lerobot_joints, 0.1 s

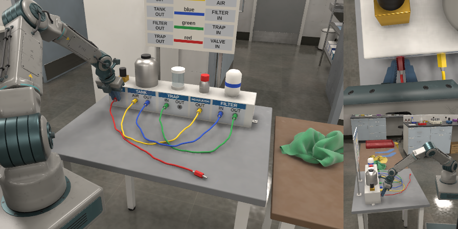R joints -52 51 -38 92 53 27 -27, 655 276 898, 41 11 -91, 24 -97 -1, 16. Torso joints 531. Base. Camera -238 -601 1450, 75 48 -46, 54 -84 1
{"j1.pos": -51.9, "j2.pos": 51.0, "j3.pos": -38.3, "j4.pos": 91.9, "j5.pos": 53.3, "j6.pos": 27.4, "j7.pos": -26.8, "grip.pos": 15, "t1.pos": 531.5, "forward.pos": 0.0, "left.pos": 0.0, "turn_left.pos": 0.0}

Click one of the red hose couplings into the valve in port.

{"j1.pos": -52.6, "j2.pos": 51.4, "j3.pos": -39.3, "j4.pos": 91.7, "j5.pos": 52.8, "j6.pos": 28.0, "j7.pos": -25.6, "grip.pos": 33, "t1.pos": 531.5, "forward.pos": -0.1, "left.pos": 0.0, "turn_left.pos": 0.0}
